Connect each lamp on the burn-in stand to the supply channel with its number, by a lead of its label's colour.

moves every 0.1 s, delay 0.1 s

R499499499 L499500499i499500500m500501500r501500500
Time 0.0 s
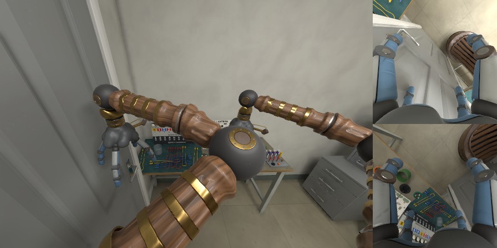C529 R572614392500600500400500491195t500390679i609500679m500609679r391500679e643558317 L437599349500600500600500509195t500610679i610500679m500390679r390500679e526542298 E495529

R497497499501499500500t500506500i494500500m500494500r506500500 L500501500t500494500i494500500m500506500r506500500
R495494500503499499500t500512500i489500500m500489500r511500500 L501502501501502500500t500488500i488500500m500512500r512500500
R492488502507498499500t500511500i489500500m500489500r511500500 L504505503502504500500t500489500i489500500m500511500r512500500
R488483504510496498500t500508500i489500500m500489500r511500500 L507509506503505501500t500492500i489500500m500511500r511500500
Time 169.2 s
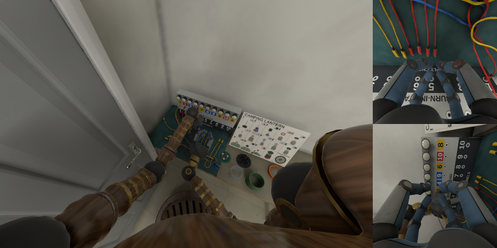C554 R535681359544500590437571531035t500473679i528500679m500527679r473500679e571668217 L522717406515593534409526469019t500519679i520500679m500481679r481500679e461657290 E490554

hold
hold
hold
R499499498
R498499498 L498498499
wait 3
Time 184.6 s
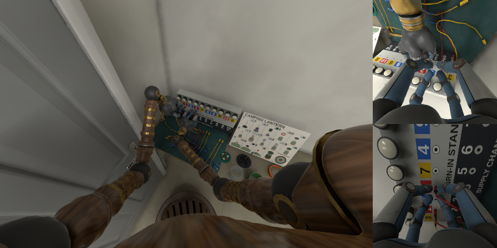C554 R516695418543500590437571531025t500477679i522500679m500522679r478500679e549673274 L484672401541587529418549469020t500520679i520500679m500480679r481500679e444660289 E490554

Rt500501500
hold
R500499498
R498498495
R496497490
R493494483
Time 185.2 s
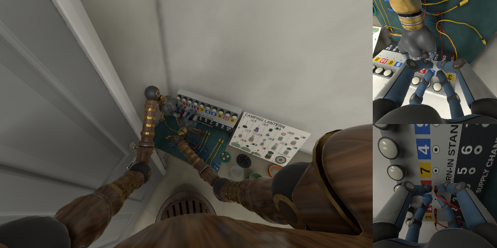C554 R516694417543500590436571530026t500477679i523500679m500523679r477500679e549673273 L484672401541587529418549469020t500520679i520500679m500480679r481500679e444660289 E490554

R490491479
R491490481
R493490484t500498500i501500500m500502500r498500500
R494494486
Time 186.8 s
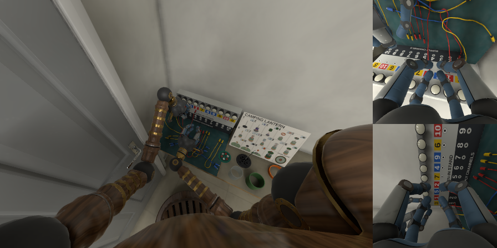C554 R518684371543501590436571530036t500472679i527500679m500528679r472500679e563674235 L499676401533589530414542472020t500520679i520500679m500480679r481500679e449659290 E490554

R538494474 L549514499503502508500
R533495477 L542519499503502507500
R527496481 L533524499502501505500
R519497486 L523531498501501504500
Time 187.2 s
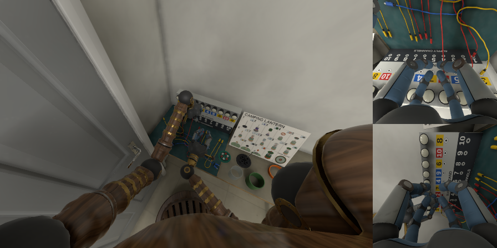C554 R534682361543501590436571530036t500472679i527500679m500528679r472500679e571668218 L519683402523592532408531476020t500520679i520500679m500480679r481500679e458656293 E490554

R511497491 L513537499501501503500
R505498495 L505542499
L500544499501500500500
L498541499501500501500
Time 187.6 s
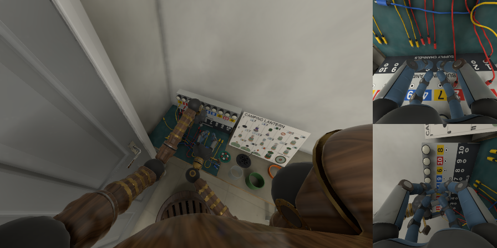C554 R540681357543500590436571530036t500472679i527500679m500528679r472500679e574666212 L527700402519593532406527477020t500520679i520500679m500480679r481500679e461656292 E490554

L497534498
L498524498
L498515498
L499506499
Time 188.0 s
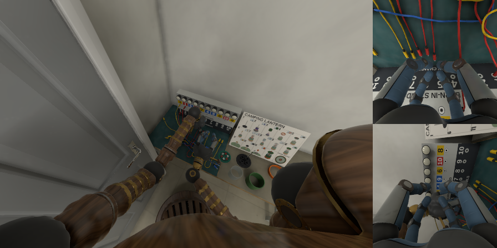C554 R541681356543500590436571530036t500472679i527500679m500528679r472500679e574666212 L526715402518593532406526477020t500520679i520500679m500480679r481500679e461658289 E490554

hold
L499499499
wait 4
R498500498 L498499499
hold
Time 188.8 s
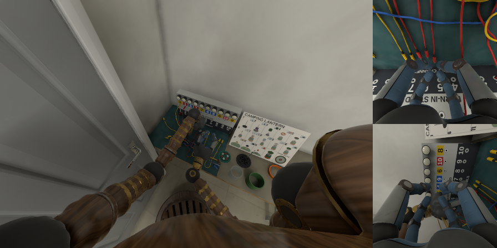C554 R541681356543500590436571531036t500472679i527500679m500528679r472500679e574666212 L526717402518593533406526478020t500520679i520500679m500480679r481500679e460658289 E490554

R499499499
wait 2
L501504499500499500500
L503510500500498500500
L505515504501498500500
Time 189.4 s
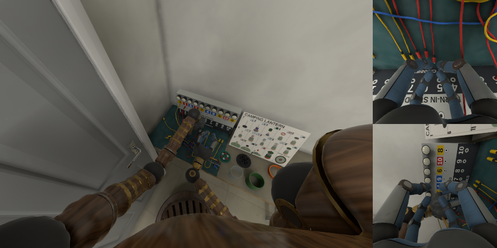C554 R540681356543500590436571530036t500472679i527500679m500528679r472500679e574666213 L526718402518593533406526477020t500520679i520500679m500480679r481500679e461658289 E490554

L506516507501497500500
L507512511
L507507515
L506506513500500499500
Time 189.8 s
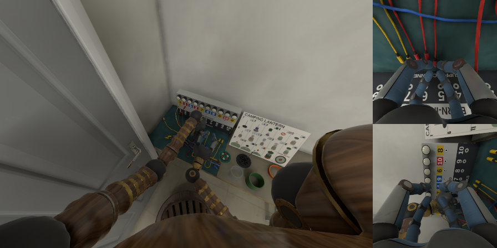C554 R540681356543500590436571530036t500472679i527500679m500528679r472500679e574666213 L529725405516593534407526474020t500520679i520500679m500480679r481500679e463655293 E490554

L504507508
L502506503
L500503500
L499501499
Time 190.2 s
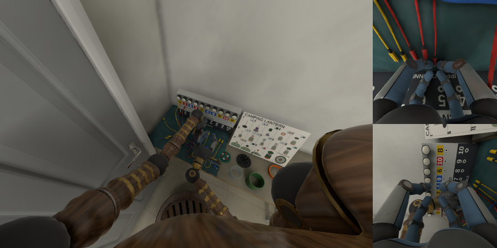C554 R540681356543500590436571530036t500472679i527500679m500528679r472500679e574666212 L531728410517593533407526474020t500520679i520500679m500480679r481500679e466651297 E490554

hold
hold
Lt500497500i497500500m500503500r503500500
Lt500495500i495500500m500505500r505500500
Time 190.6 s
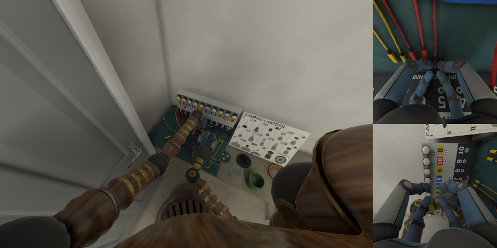C554 R540681356543500590436571530036t500472679i527500679m500528679r472500679e574666212 L531729410517593533407526474020t500520679i520500679m500480679r481500679e466651297 E490554

Lt500495500i495500500m500505500r506500500
Lt500494500i495500500m500506500r506500500
Lt500494500i494500500m500506500r506500500
Lt500493499i493501499m500506499r506500499
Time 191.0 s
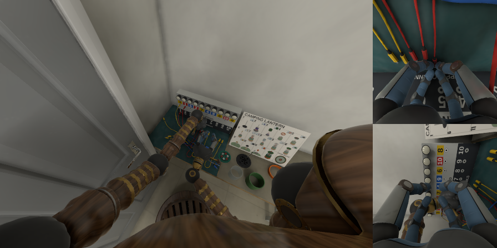C554 R540681356543500590436571530036t500472679i527500679m500528679r472500679e574666212 L531729410517593533407527474010t500515680i516499680m500486679r486500680e466651297 E490554

Lt500492499i492501499m500507499r507500499
Lt500494499i492502498m500505499r505500499
Lt500484490i477502486m500521487r522500487
Lt500475484i465502476m500533477r534500477
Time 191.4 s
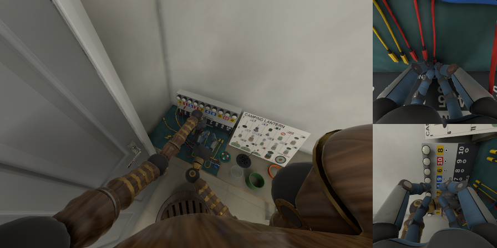C554 R540681357543500590436571531036t500472679i527500679m500528679r472500679e574666213 L531728410517593534407527474003t500512682i514498682m500488681r489500681e466651297 E490554

Lt500464473i450502457m500548458r549500457
hold
Lt500467476i453503461m499544463r545500462
Lt500466475i452503460m499544462r546500461
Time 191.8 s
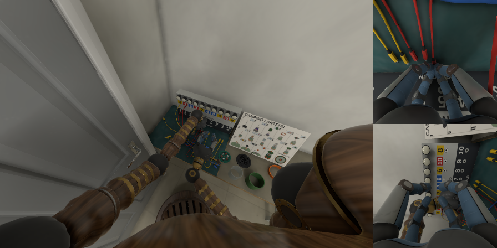C554 R540681356543500590436571530036t500472679i527500679m500528679r472500679e574666213 L531729410517593533407526474000t500509680i512497681m501491679r491500680e466651297 E490554

Lt500465473i451503457m500546459r547500458
hold
hold
L499497497
